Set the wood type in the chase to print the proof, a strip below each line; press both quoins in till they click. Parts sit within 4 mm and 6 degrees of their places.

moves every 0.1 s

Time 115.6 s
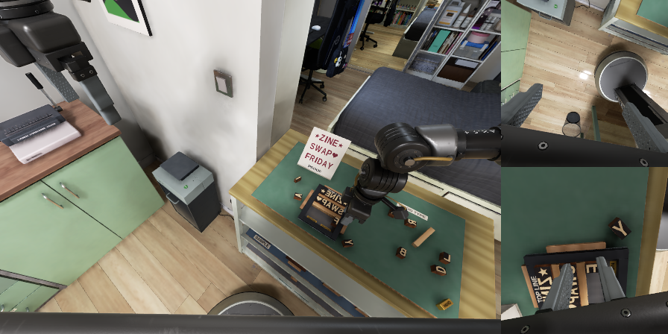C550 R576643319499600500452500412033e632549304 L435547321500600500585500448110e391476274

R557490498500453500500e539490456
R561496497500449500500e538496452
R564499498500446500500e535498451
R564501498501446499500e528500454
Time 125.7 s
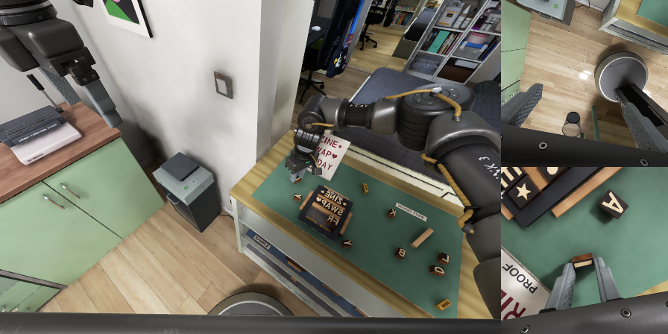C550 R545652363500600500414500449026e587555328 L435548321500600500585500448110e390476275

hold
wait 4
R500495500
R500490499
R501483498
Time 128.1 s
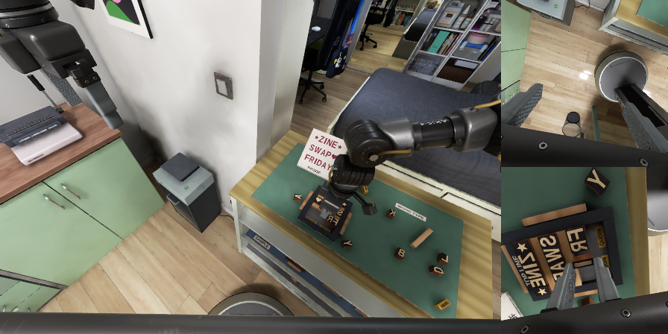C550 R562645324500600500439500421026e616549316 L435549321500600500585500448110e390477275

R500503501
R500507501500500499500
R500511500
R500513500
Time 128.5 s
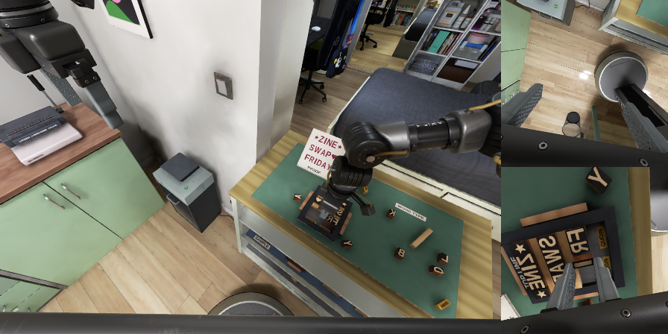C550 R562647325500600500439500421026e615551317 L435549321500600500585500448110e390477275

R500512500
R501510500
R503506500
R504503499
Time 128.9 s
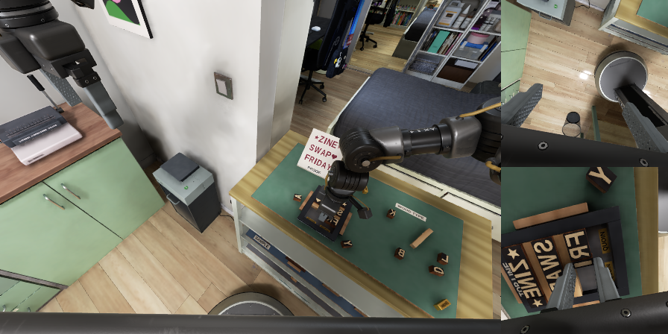C550 R562651325500600500439500421026e615554317 L435549321500600500585500448110e390477275

hold
hold
hold
R501500500499500500510
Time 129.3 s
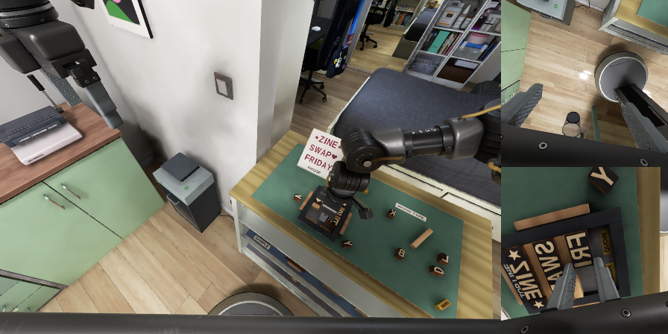C550 R563652324500600500439500421026e616554316 L435549321500600500585500448110e390477275

R501500500499500500505
R501500500500500500500
hold
R500500500
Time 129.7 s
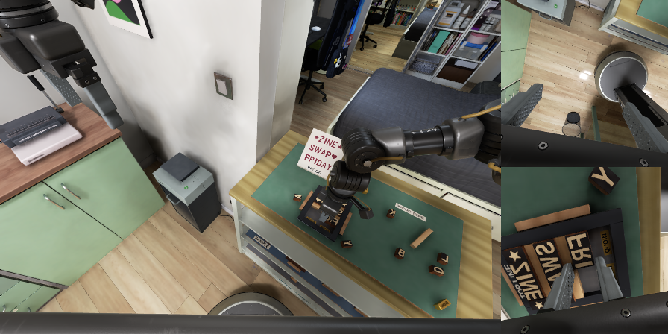C550 R563652325500600500439500421031e616554316 L435549321500600500585500448110e390477275

hold
R500497500
R501494500
R505488500500504500500
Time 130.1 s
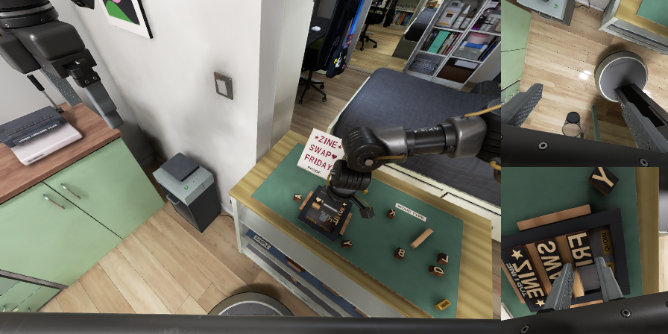C550 R563650325500600500439500421031e616553316 L435549321500600500585500448110e390477275

R513483501500509500500
R526480503500518500507
R541481504500529500500
R554487505500538500500
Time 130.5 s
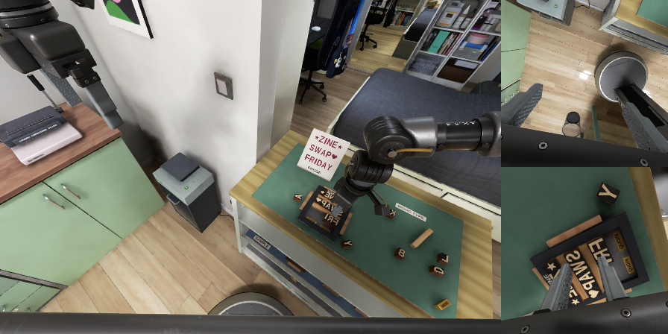C550 R573644326500600500423500436036e625549310 L435549321500600500585500448110e390477275

R562494506500543500500
R559501506500541500500e535498464
R550505505500535500500
R534507504500525500500
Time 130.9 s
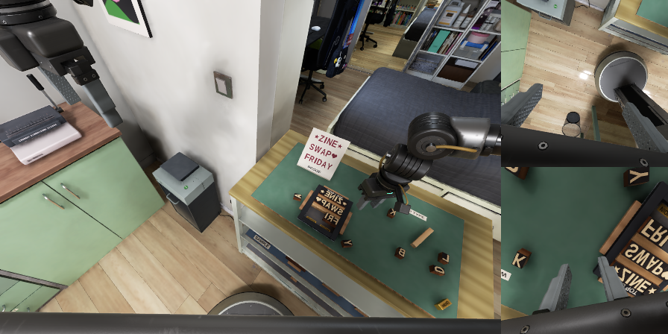C550 R597642328499600500400499491038e639547296 L435548321500600500585500448110e390476275

R519506502500514500500
R508505501500506499500
R503502500
hold
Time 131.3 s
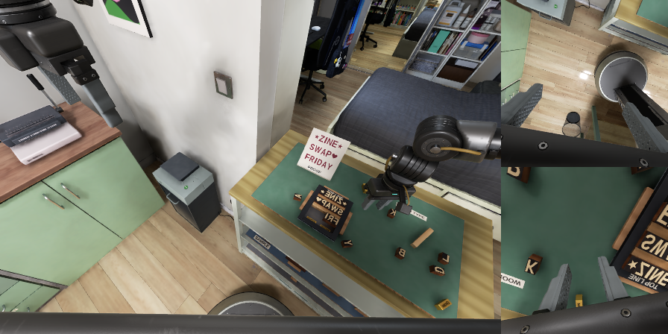C550 R600644328500600500400500499038e642548293 L435548321500600500585500448110e390476275

hold
hold
B500500496
B500500484
B500500467
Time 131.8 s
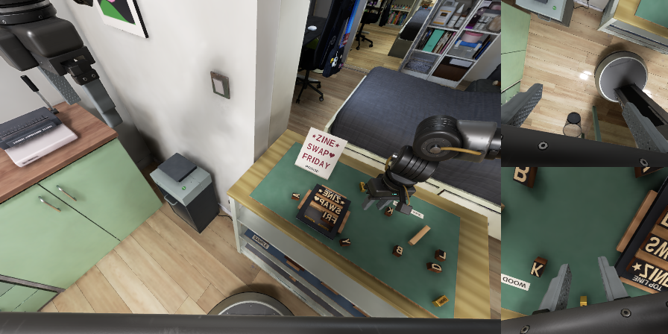C550 R601644328500600500400500499038e641548295 L435548321500600500585500448110e390476273

L502500500 B500500450
R502501499 B500500438
L503499500 B500500430
R501500499 B500500428
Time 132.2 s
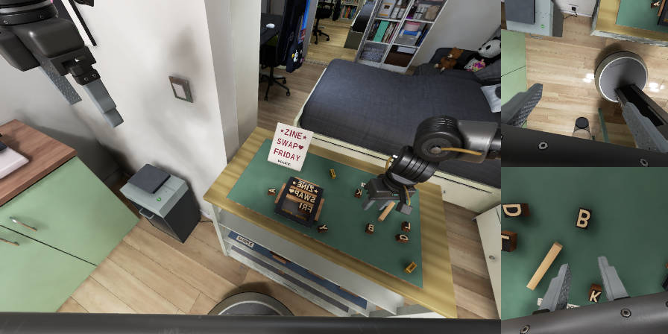C550 R601644328500600500400500499038e642548293 L435548321500600500585500448110e390476275

L500500500 B500500432
B500500441
B500500453
B500500468
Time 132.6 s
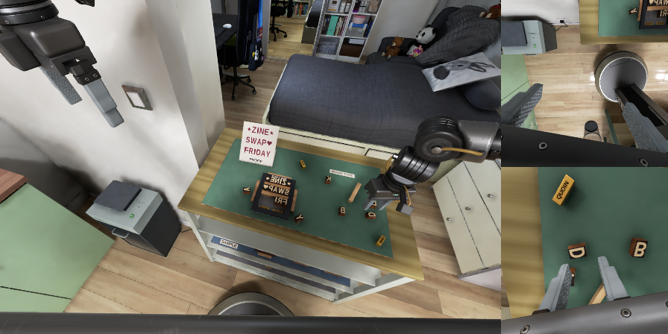C550 R600644328500600500400500499038e641548295 L435548322500600500585500448110e390476274

L498500499 B500500484
R498499501
hold
R499500501500500500500 L498500500
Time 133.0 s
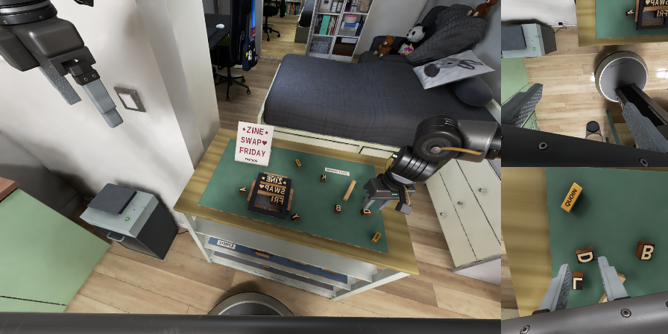C550 R600644329500600500400500499038e642548293 L435548321500600500585500448110e391476275

R500500500
hold
hold
R500500500
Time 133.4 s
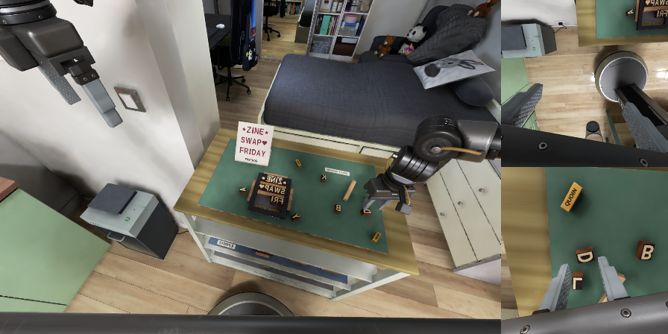C550 R600644329500600500400500499038e642548293 L435548321500600500585500448110e390476275

hold
hold
hold
R500504500
R499509501
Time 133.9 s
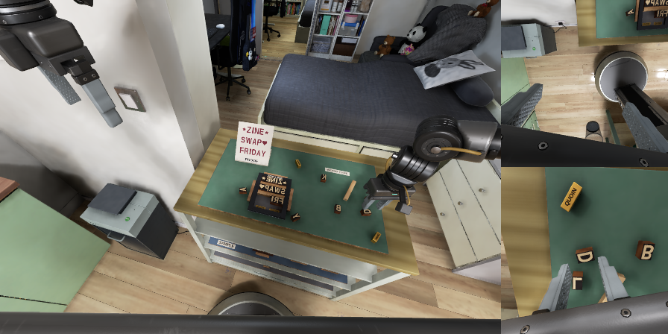C550 R600645329500600500400500499038e642549293 L435548321500600500585500448110e390476275

R498516501
R498518501
R500515500
R500509500
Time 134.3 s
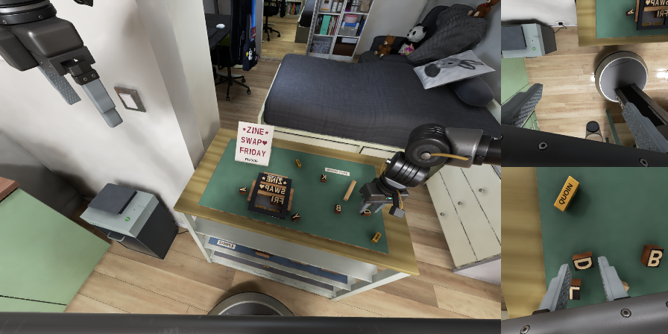C550 R600651329500600499400500499038e640552295 L435548321500600500585500448110e390476275

R500504500
hold
hold
R500500500500500500476
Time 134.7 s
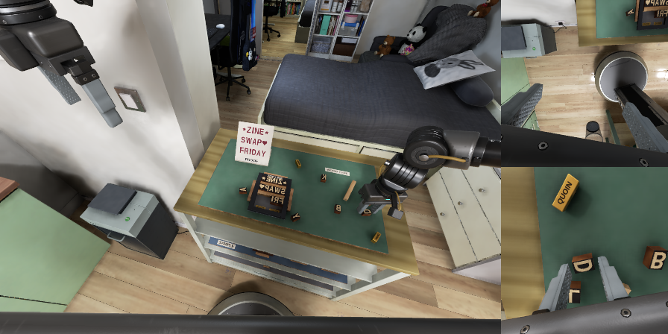C550 R600652329500600500400500499038e640553295 L435548321500600500585500448110e390476275

hold
hold
hold
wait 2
R500494500
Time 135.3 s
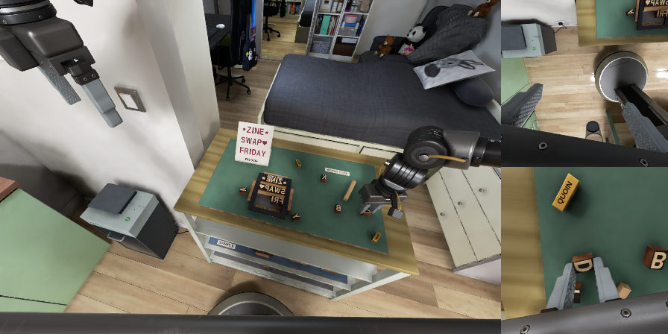C550 R600652329500600500400500499026e640553295 L435548321500600500585500448110e390476275

R499488500
R496479500500498500500
R489475501500495500500
R472475504500488500500
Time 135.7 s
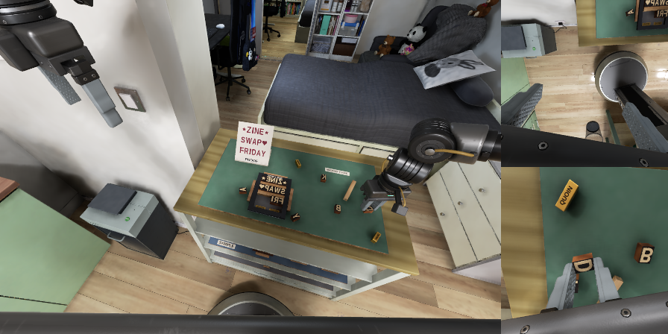C550 R598645329500600500400500496026e640549295 L435548321500600500585500448110e390476275

R455481507500481500500e474486529
R438489509500473500500e460489541
R429495510500469500500e448494546
R424499510500467500500e440500546
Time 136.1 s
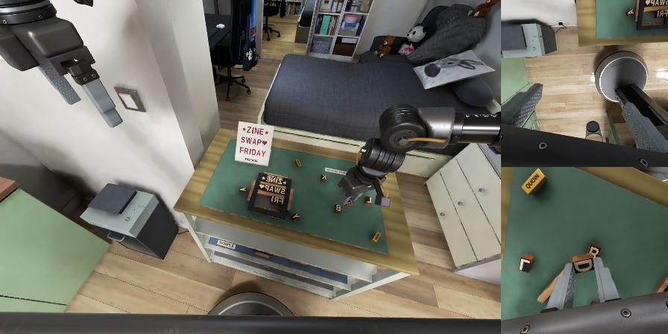C550 R580640332500600500405500469026e626545309 L435548321500600500585500448110e390476275

R424500509500467500500e435500542
R423500510500466501500e432498537
R423499510500466501500
R425500510500467501500
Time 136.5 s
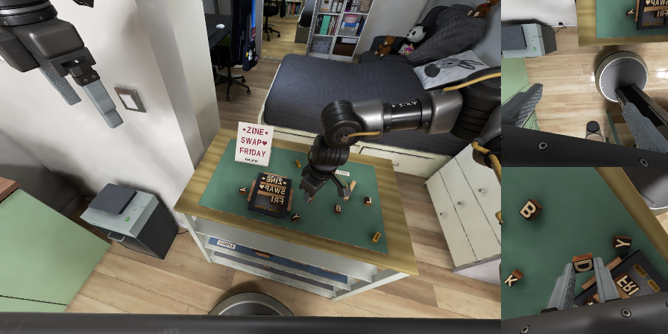C550 R550640335500600499429500430026e600545324 L435548321500600500585500448110e390476275

R426501509500468500500
R436505508501472500500
R448509507501477501500
R467511504500485501500
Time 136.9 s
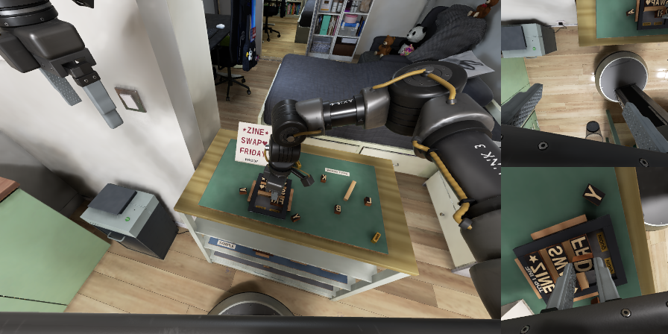C550 R520642339500600499467500406026e575547330 L435549321500600500585500448110e391476275

R483509503500492500500
R494505501
hold
hold
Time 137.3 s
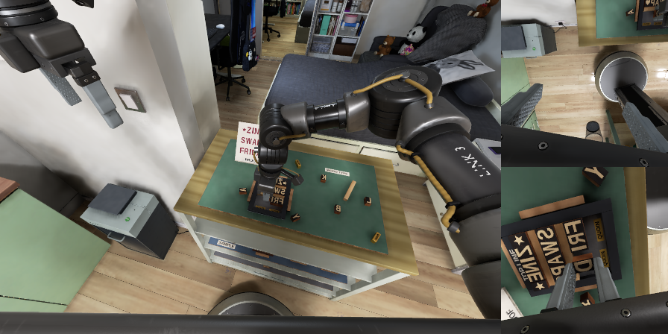C550 R515645340500600499473499404026e569549330 L435549321500600500585500448110e390476275

R501503500e500500500
R501508501e498501500
R501512501e498507501
R500513500e498509500
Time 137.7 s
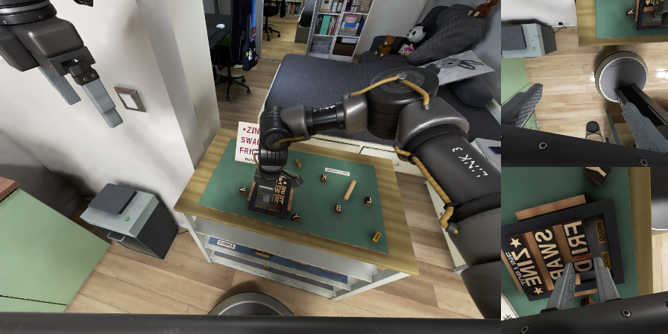C550 R516647340500600499473499404026e569550330 L435548321500600500585500448110e390476275

R501512500
R501509501
R502505501
R503503501
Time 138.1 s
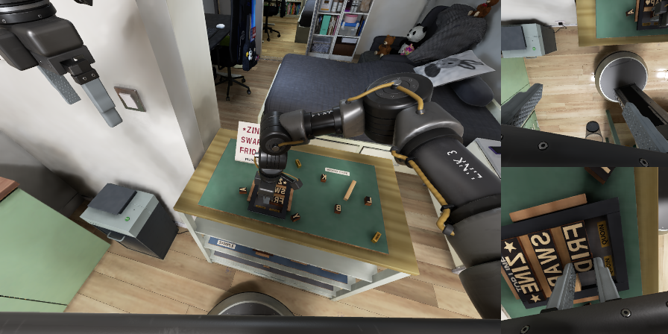C550 R516651340500600500473500404026e568552330 L435548321500600500585500448110e390476275

hold
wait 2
R502500500500500500510
R502500500500500500505
hold
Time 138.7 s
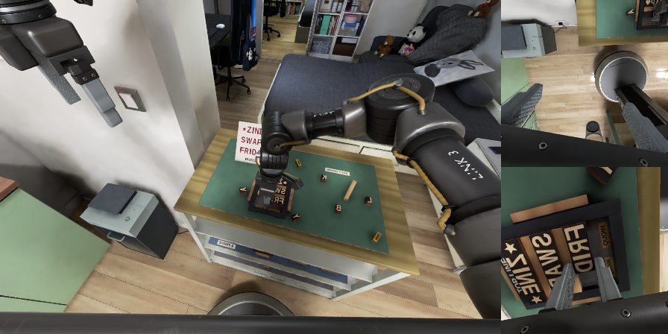C550 R517651341499600500473499404028e570553330 L435548321500600500585500448110e391476275

hold
hold
hold
R499497499
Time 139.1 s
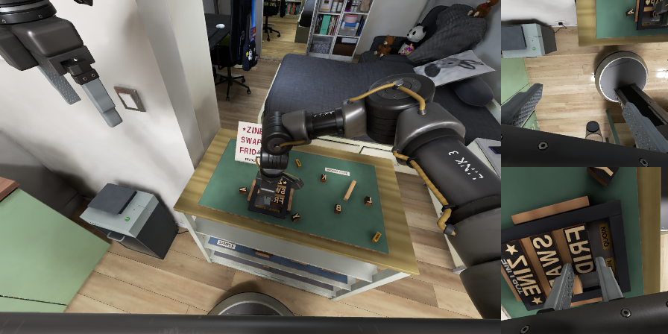C550 R517651341500600499473499404031e569552330 L435548321500600500585500448110e390476275

R499493499500499500500
R498488500500495500500
R496483502500488500500
R490482504500477500507
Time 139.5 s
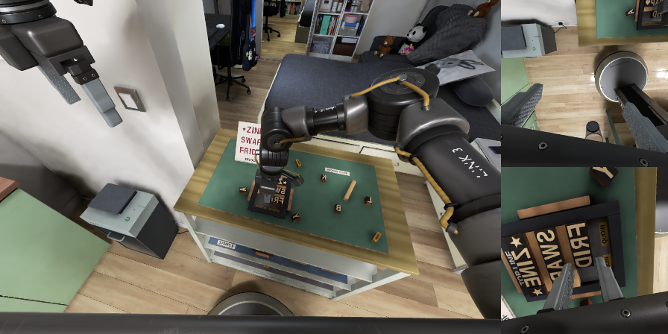C550 R516647341500600499480499402031e569549330 L435548321500600500585500448110e390476275

R484486506500464500500
R480492508500454500500e475483499
R479497508500448500500e472485498
R478498509501444500500e471486497
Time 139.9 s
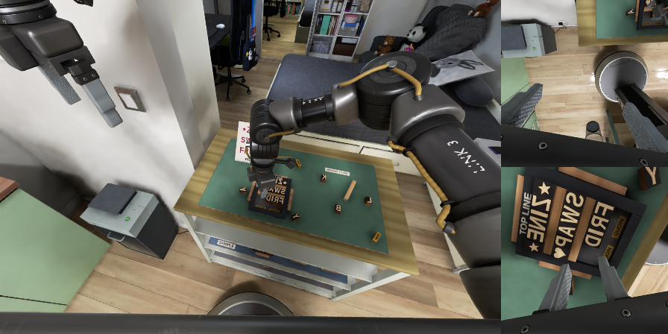C550 R509643343500600499536499407038e560543330 L435548321500600500585500448110e390476275

R477500508500443501500e471489496
R477499509500444501500e470489495
R478500508500445500500e472495495
R479502508501450500500e477504496
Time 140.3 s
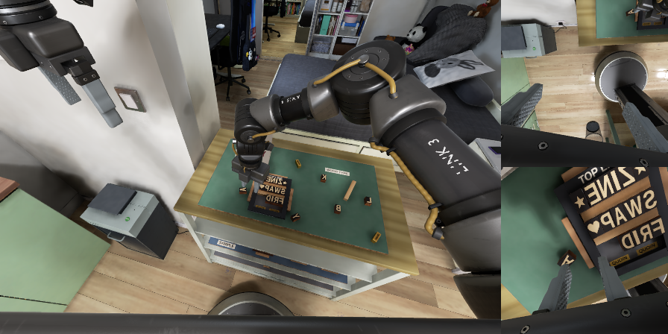C550 R500643347500600499591500459038e548540328 L435548321500600500585500448110e390476275

R482507506500457501500e482512497
R488509505500469501500e488512498
R493509503501481500500e494510500
R497506500501491500500e498509500
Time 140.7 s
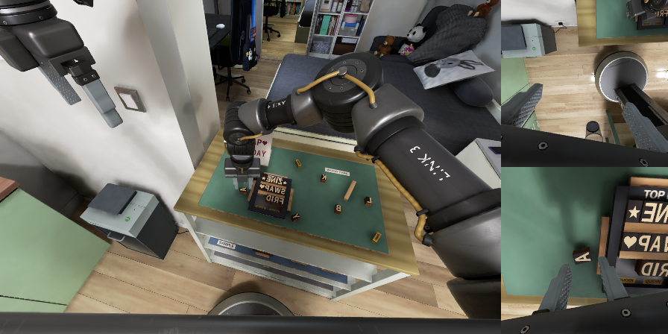C550 R495645349500600499600500501038e543544327 L435548321500600500585500448110e390476275

R499503500e501505501
hold
hold
hold
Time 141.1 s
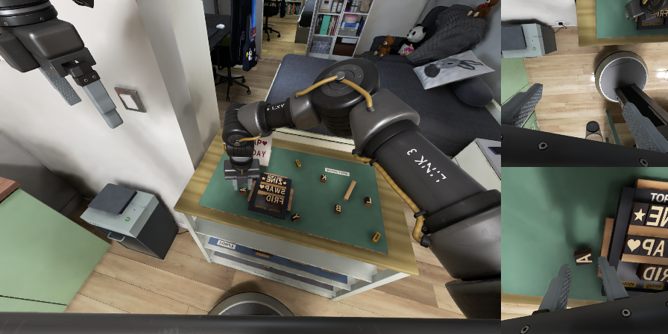C550 R494647349500600500600500506038e543545327 L435549321500600500585500448110e390476275

R500503500
R500506499
R500510499
R500511500500501500500
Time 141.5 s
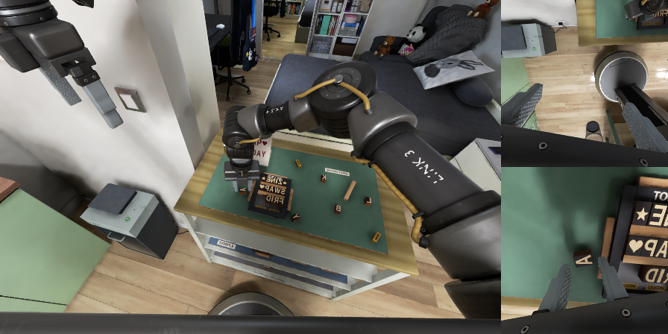C550 R494649349500600500600500506038e543547327 L435548321500600500585500448110e390476275

R500510500e501514501
R500507500e502512501
Re502507501
hold
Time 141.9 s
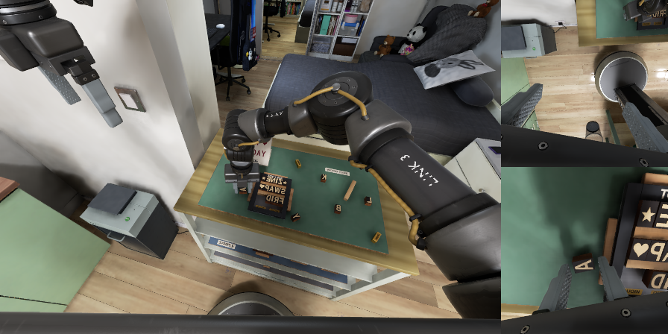C550 R494652349500600500600500505038e543551327 L435548321500600500585500448110e390476275

hold
R500500500500500500476
hold
hold
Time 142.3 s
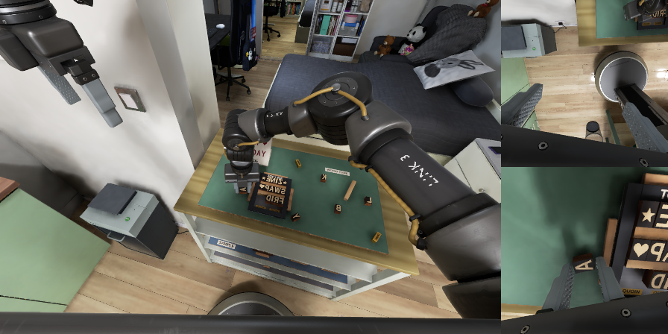C550 R494652349500600500600500505026e543551327 L435548321500600500585500448110e390476275

hold
hold
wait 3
R500495500
R500490499
